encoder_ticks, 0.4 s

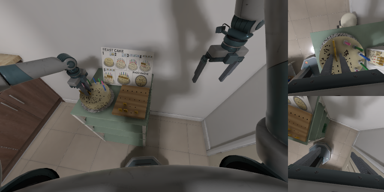R joints 141 -16 144 121 -129 -44 -63, 492 -347 333, -1 0 -100, 0 -100 0, 128. L joints 81 52 -98 92 83 -75 118, 624 372 109, 0 0 -100, 98 -22 0, 26. Torso joints 856. Base. Camera 130 -2 712, 59 -4 -81, -6 -100 0
3656,1863,3692,3429,578,1543,1333,128,2965,2644,938,3095,2997,1192,3395,26,856,0,0,2048

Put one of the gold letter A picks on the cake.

3656,1863,3692,3430,578,1543,1332,128,2993,2651,952,3141,3008,1154,3428,26,856,0,0,2048
